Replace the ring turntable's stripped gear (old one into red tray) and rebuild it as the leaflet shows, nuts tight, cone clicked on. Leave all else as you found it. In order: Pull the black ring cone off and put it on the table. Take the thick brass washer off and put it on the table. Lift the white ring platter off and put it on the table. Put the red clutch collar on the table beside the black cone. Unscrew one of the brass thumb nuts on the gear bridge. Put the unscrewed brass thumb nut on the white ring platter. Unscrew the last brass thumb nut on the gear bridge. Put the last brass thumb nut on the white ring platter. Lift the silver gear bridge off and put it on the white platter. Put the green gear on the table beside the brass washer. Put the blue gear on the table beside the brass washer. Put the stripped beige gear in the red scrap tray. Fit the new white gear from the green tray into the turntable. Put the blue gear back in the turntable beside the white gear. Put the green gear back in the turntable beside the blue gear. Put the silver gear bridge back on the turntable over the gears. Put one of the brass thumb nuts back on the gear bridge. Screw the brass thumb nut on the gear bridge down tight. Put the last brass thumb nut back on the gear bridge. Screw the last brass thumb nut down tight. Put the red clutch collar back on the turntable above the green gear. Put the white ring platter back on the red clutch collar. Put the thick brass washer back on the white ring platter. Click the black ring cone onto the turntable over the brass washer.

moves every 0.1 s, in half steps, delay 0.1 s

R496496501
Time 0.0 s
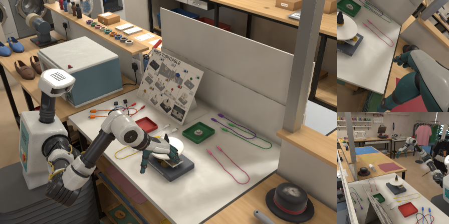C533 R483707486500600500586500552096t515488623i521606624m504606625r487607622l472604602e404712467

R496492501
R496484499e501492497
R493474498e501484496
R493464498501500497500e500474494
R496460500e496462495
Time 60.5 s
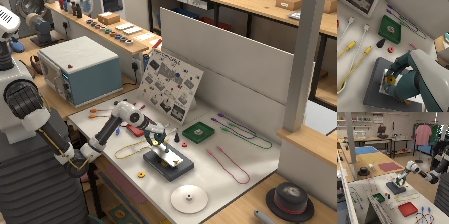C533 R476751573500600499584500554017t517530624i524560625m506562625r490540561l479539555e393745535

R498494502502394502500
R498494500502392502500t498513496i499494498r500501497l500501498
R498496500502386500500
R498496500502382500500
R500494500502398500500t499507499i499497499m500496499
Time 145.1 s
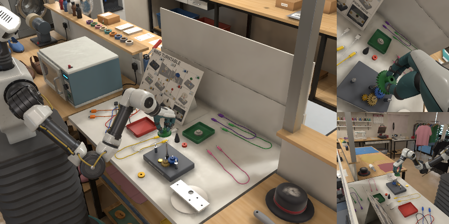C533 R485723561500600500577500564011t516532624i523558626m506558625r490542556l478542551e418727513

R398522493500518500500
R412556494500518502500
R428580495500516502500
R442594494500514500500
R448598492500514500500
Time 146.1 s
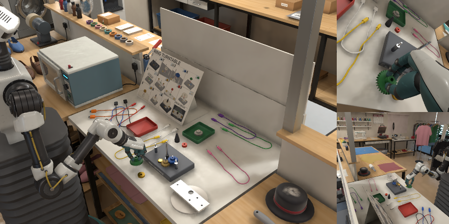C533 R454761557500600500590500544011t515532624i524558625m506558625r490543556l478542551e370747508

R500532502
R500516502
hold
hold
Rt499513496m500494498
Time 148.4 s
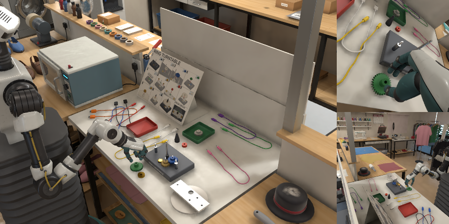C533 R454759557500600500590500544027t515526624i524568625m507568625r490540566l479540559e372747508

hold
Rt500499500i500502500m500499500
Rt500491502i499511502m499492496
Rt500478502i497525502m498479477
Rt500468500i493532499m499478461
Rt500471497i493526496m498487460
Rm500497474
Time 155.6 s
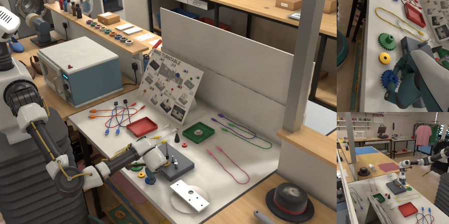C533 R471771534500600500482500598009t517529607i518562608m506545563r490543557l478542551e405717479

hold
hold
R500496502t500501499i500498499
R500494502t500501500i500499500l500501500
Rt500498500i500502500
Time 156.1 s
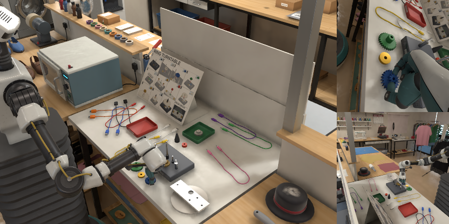C533 R471771534500600500482500598010t517529606i518562608m506545565r490543557l479541552e405717480

Rt500495500i500504500
Rt499492500i499510499m500499502r500499502l500499501
Rt500495500i499508499m500499505r500498503l500498503
Rt500499500m500500506r500499503l500499502
R498484500500502500500i499500500m500500506r500497504l501498503
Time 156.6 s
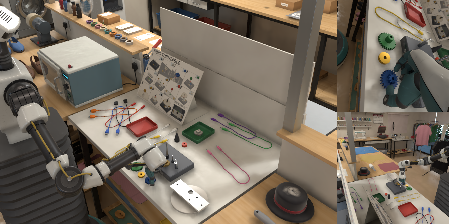C533 R471771534500600500482500598021t517522607i517571607m506544568r490541560l478540554e405717480

R500464500500508500500i500499500m500500504r500498504l501499505
R514440503500526500500m500499503
R535424509500552500500r500500502
R553420512500572500500
R559426514500578498500r500501501
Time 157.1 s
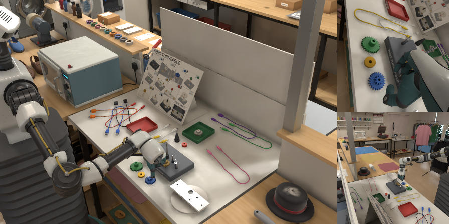C533 R476758535500600500508500600019t517523607i517571607m506543574r490539564l479539559e407708473

R555432514500580498500r500501501
R545436515500580500500r500501501
R531440518500580500500
R515444519500580498500
R502450522498580498500
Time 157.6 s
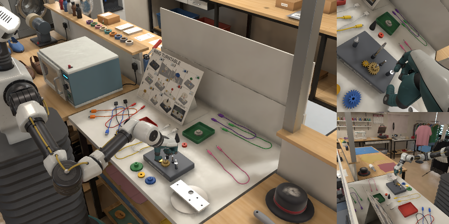C533 R488741539500600501576500565019t517523607i517571607m506543574r490540566l479539559e408707473

R494462528498576498500
R492474531498570500500
R492488533498564500500
R491498537498560500500
R493508538498554502500
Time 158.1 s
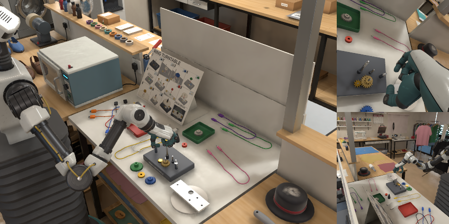C533 R487735546501600501600499509019t517523607i517571607m506543574r490540566l479539559e407734507

R500520532498542502500
R502524522498528502500
R501514512498514502500
hold
hold
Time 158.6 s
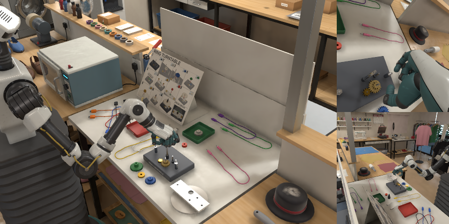C533 R487739551500600501599500487019t517523607i517571607m506543574r490540566l479539559e405739526

hold
R496518502
R494542502
R494560502
R496564502
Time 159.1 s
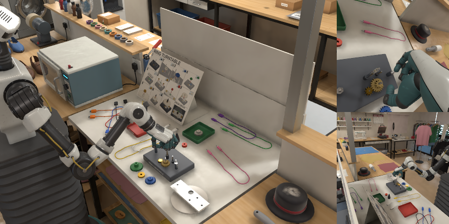C533 R487745551500600500599500487019t517523607i517571607m506543574r490540566l479539559e403740526

R498568500
R498566500
R498552502
R498534502t501505500i501495500
R498518502
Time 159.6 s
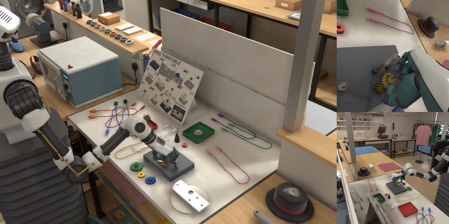C533 R487761551500600500599501487019t517523607i517570607m506543574r490540566l479539559e395744525

Ri500495500
Rt500502500i500495500
R498498500
Rt500502500i501495500
Rt500503500i500501500
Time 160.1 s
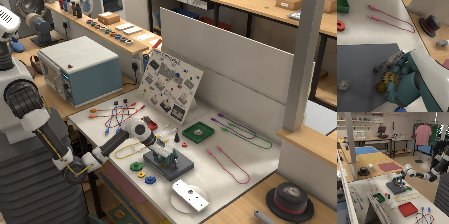C533 R487763551500600500599500487010t518528607i518564608m506543574r490540566l479539559e394745524

Rt500500499i500498499
Rt500502498i501495498m500500498r500500499l500500499
Rt500505497i501492496m500500497r500500497l500500497
R498486502i501492496m500500497l501500497
R496464502t501507498i502491496m500500497r500500497
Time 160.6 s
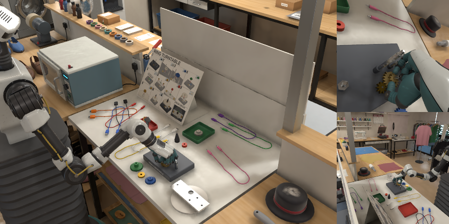C533 R487763551500600500599500487008t518530606i518563608m506543572r490540564l479539557e394744524

R498442502m500500497r500500497l501501498
R498428502500496498500m500500497l500500498
R495416508500488500500i501491496m500500497r500500497l500500498
R493402512498478500500m500500497r500500497l500500498
R490396525498466500500
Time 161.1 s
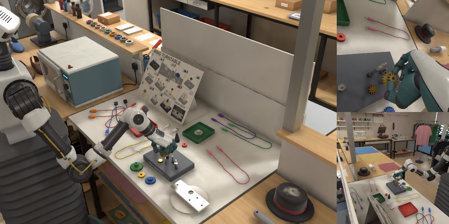C533 R487747552500600500600500492008t518530607i518562608m507543567r491540560l479539554e399742524

R483402543500456500500t500507497m500500497r500501498l500501498
R473422566500450500500
R466446586500446500500
R461478597500446502500t499505497i501493497m500501499r499501499l500501499
R461504601502448502500t500503498i501495498
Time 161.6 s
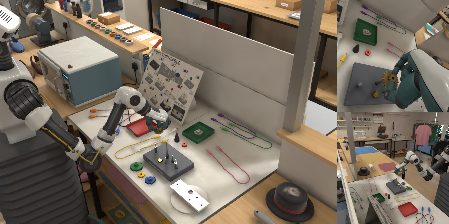C533 R481728567501600499594499534008t518530607i518562608m507543564r491541557l479540552e409737534

R463532592502450500500t500502498i501496498m500501500r499502499
R471560574502454500500m500501501r500501500l500500501
R478572549500464500500m500500501
R488564523500476500500t499503498i501495497
R493544508502486500500i501494497m500500499l500500499
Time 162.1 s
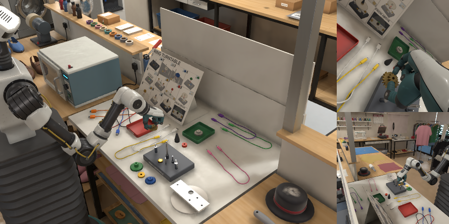C533 R474740586500600499574500567008t518530606i518563608m507545564r490542557l478541552e400740547

R496520502r500501499
Rl500501499
Rt500502499i501495498
Rt500501499m500500501l501500501
R498496500r500499501 B500500501
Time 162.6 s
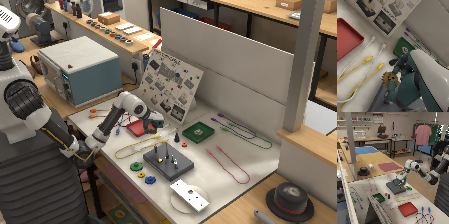C533 R473745586500600500571500570008t518530607i518562608m507545563r490543556l478542551e397742545

B500500510
Ri500496498m500500501 B500500524
B500500532
B500500526
hold
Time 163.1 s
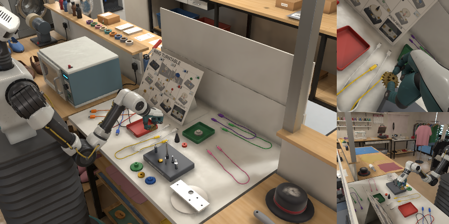C533 R472745596500600500566500575008t518530607i518562608m507545565r490542557l478541552e399742549

hold
hold
hold
hold
R489496521500492500500
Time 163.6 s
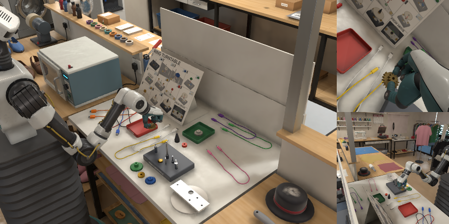C533 R472745597500600500565500576008t518530607i518562608m506545565r490542557l478541552e399742550

R477496543500480500500
R465498570498460500500
R458498587498442500500
R453500596500428500500
R455506594502426500500t499502499l500500501
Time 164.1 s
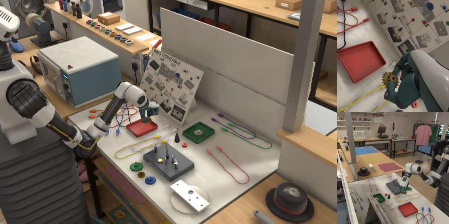C533 R465745612500600499537501593008t518530607i518562608m506545565r490542557l478541552e397740561

R458522589502428500500t499503498i501495497
R462538577502434500500t499504498i501494497m500500499l500500499
R472548550502452500500t500505498i501493497r500501499
R484548524502474500500t500505497
R493530505500490500500t501506497i502492496m500500499
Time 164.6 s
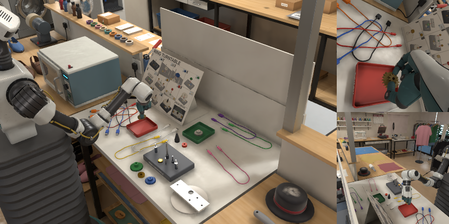C533 R456754631500600500484500599008t517530607i518562608m507545564r490543557l478541551e398733573

hold
Rt500506497
hold
hold
R500514502
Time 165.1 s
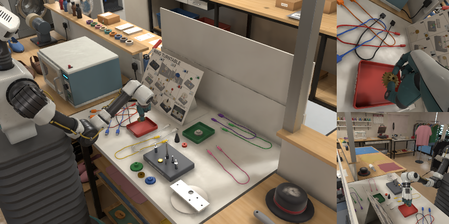C533 R456757631500600500481500598008t518530607i519562608m507545563r490543556l478541551e398734573

R502534502502500498500
R502550500
R500550500
R496544499
R496530499
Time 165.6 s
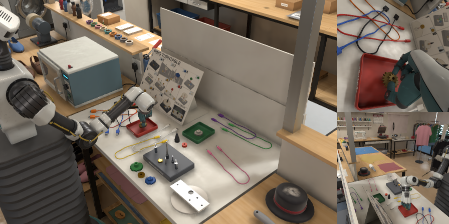C533 R456767631500600501481499598008t518530607i519562608m507545563r490543556l478541551e397735570

R498514500
hold
hold
Rt501504498i501493497
R496500499t500501499i500498499
R496498499t500499500i500501500
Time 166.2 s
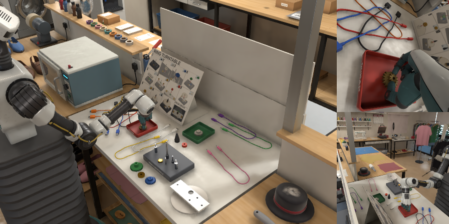C533 R457770631501600501481499598008t518530606i519563608m507545563r490543556l478541551e396736570

Rt500496500i500503500
Rt500494502i500505500
Rt499492501i499508500m500499505r500498504l500500503
Rt499496500i498505500m500498507r500499504l500499503
Rm500498507r500498506l501498506
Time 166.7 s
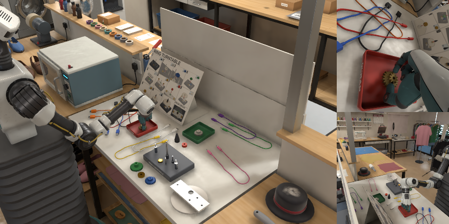C533 R456770631500600501481499598019t517523607i518570608m507544566r490542558l478541553e396736570

R498482502m500500506r500500504
R498462502m500501504l500500503
R502434500500508500500r500500502l500500502
R506412499498518500500l500500502
R517400496498528500500m500500501
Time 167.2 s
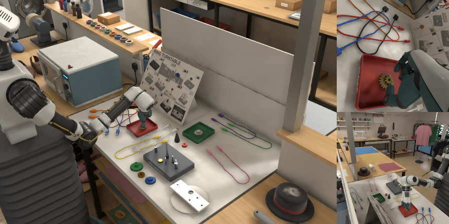C533 R457763631500600501483499599019t517523607i517571608m507543573r490541564l478540558e397735571

R529400494500534500500r500499501
R546406489500538500500r500499501
R563418485500542500500r500499501
R578434482500544500500
R588450479500546500500
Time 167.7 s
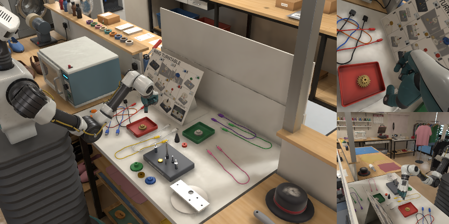C533 R467740629500600501514499599019t517523607i517571608m507543574r490540565l478539559e404729574

R594464478500548500500
R597476476498550500500
R597486476498550498500
R599494477500548498500
R601498475500544498500
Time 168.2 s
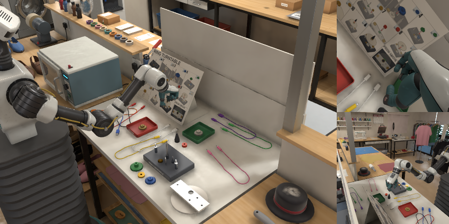C533 R492731623499600500555501584019t517523607i517571608m507543574r490540566l478539559e417720572

R601498475500542498500
R599498475498538498500
R599498477498534498500
R584496481499526496500
R563496485501518496500
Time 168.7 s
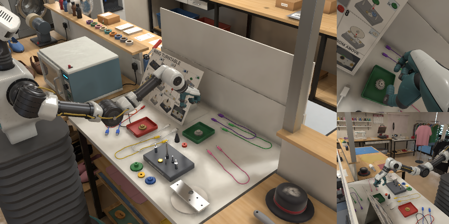C533 R521732616499600500582501557019t517523607i517571608m507543574r490540566l478539559e432701572

R534498491500510498500
R511498496
R498498500
hold
hold
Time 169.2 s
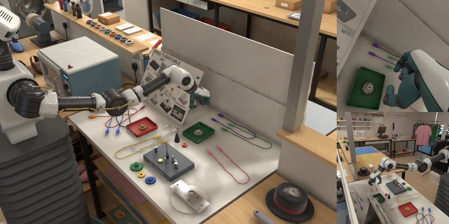C533 R528732614500600500586500552019t517523607i517571608m507543574r490540566l478539559e434695572

hold
hold
hold
R494496501
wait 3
R496498499
R496508499e502512498
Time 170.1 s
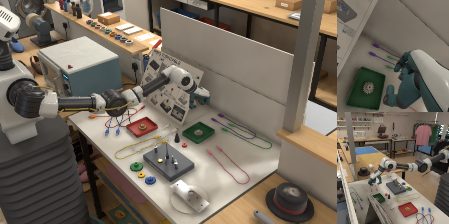C533 R528732614500600500586500552019t517523607i517571608m507543574r490540566l478539559e434696572

R496524499e502530500
R496544499e502548500
R498550500e502554500
R498548500e504554501
R496544499e504554501
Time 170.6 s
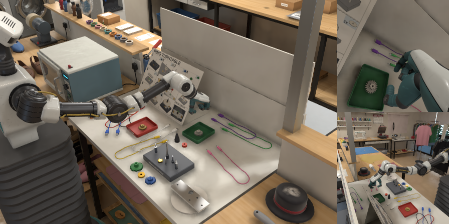C533 R528741614500600500586500552019t517523607i517571608m507543574r490540566l478539559e434705572

R496536499e504550501
R496534499e504548501
R496532501e506548501
R496534501e506550501
R496532499e506550501
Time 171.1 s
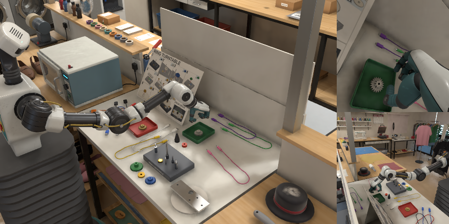C533 R528752614500600500586500552019t517523607i517571608m507543574r490540566l478539559e435719572

R496526499e506548501
R498512500e508540501
R498498500e506518503
Re504498501
hold
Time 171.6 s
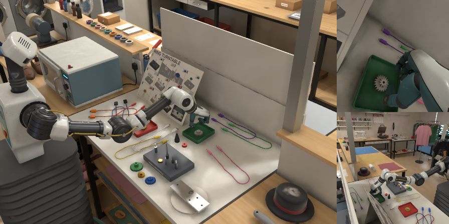C533 R528759614500600500586500552019t517523607i517571608m507543574r490540566l478539559e436731572

hold
hold
R496516501
R493532503
R494548501
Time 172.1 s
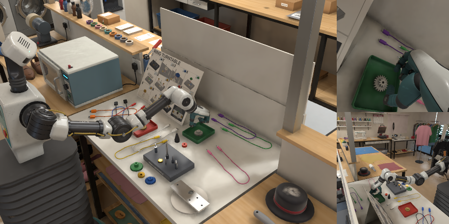C533 R528759614500600500586500552019t517523607i517571608m507543574r490540566l478539559e436730572

R496548501
R496540499
R496526499t501505500i501495500
R496514499
Ri501495500
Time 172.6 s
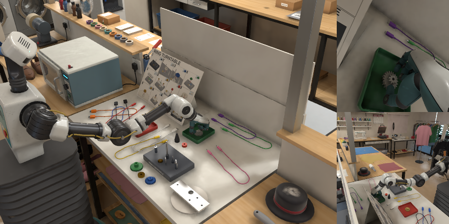C533 R527770614500600500586500552016t517525607i517568608m507543574r490540566l478539559e434734571

Rt500502500i500495500
Rt499499499i500498499
Rt500502498i501495497m500500498r500501498l501500498
R498500500t500506497i501493496m500500497r500500497
Rm500500497l501500497
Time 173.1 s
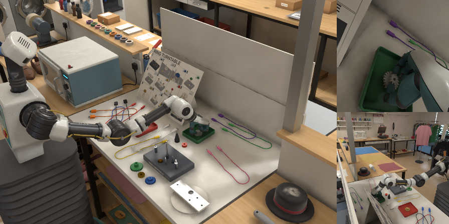C533 R527771614500600500586500552013t517526606i518565607m507544573r490540565l479539558e434734571

Rt500507498i501492497m500500497r500500497
R496498499m500500497r500500497l500500498
Rm500500497l500500498
Rm500500497r500500497l500500498
R496494499
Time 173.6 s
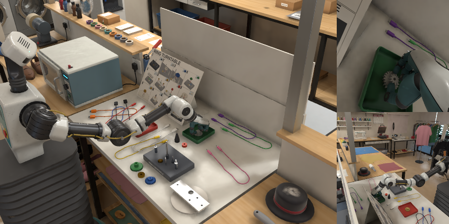C533 R527771614500600500586500552012t517527606i517566608m507544568r491540561l479539555e434734571

R496480499500500498500m500500497r499501497l500501498e500478500
R498462502e498454500
R498440502t501506498i502491496m500500497l500501498e500434500
R494440499e502432502
R496442499m500501498r500501499l500501498e502432500
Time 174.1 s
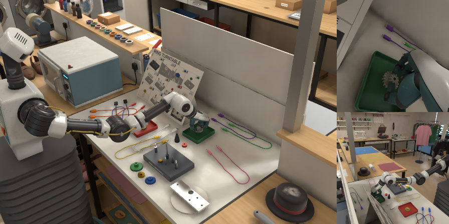C533 R527764614501600500586499552012t517528606i517566608m507544565r490541557l478541553e433727571

R498450502e502434500
R498458502e500438500
R496456499r500502499e500438500
R496454499e500438500
R496456499e500436500
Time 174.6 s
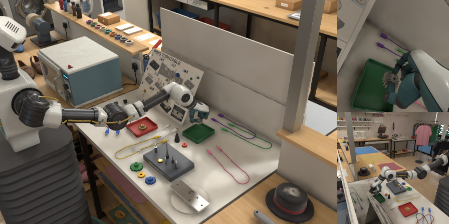C533 R527752614501600500586500552013t517528606i518566608m507545563r490542556l478542551e433711571

R496464501e500436500
R496476501e502448502
R496490499e504474501
Re502498500
R496500499
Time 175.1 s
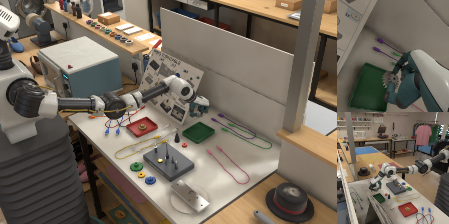C533 R527745614501600500585499552013t517528606i518566608m507545563r490543556l478542551e433699571

hold
hold
R494474499500504502500
R491456495500506502500
R483440481500512500500
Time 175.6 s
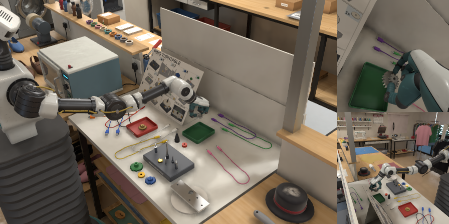C533 R527744614500600500586500551013t517528606i518566608m507545563r490543556l478542551e433699571

R469440465500516500500t500507497i501490496
R455446449500520500500t500507497
R445466437500522502500
R440482428498524502500
R439490424498522502500i502492496
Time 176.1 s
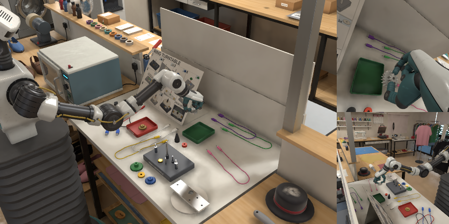C533 R518731602500600500593500536009t518530606i518563608m507545563r490543556l478542551e426716564

R445496435500518502500
R457498449500512502500
R472496469
R488496488
hold
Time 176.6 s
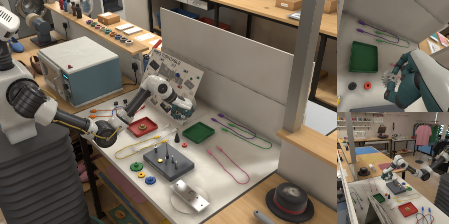C533 R508731589500600500597500525009t519530606i519563608m507545563r490543556l478542551e422725557

hold
hold
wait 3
R498496500
hold
hold
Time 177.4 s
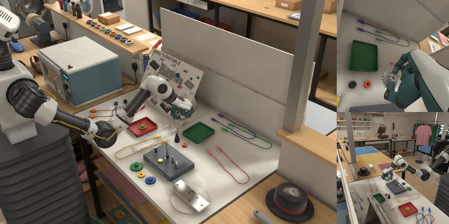C533 R508731589499600500597501525008t519530606i519563608m507545563r490543556l478542551e422724556

hold
B500500495
B500500482
B500500470
R496494498 B500500469
B500500481
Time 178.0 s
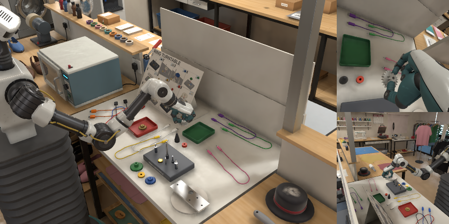C533 R509731579499600500598501519008t519530606i519563608m507545563r490543556l478542551e421724552

hold
hold
hold
hold
hold
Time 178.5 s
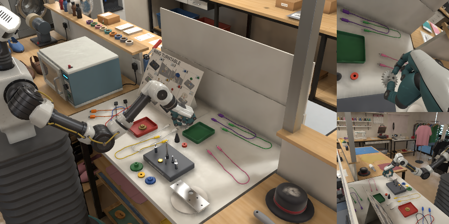C533 R509731575499600500599501517008t519530606i519563608m507545563r490543556l478542551e421724549

R481496485500504498500
R464496465500508498500
R446496444500518498500
R435496429500524500500t498506497i501491495
R429502423500528500500
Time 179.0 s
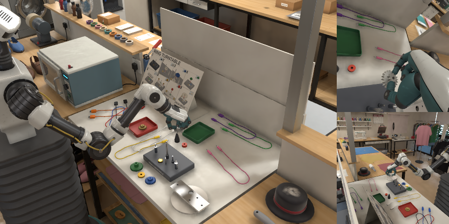C533 R499731564501600500600499505008t519530606i518563608m507545563r490543556l478542551e415731541

R429512425500530502500
R442534442500524502500
R461556461498516502500
R479568483498508500500
R492568495500504500500
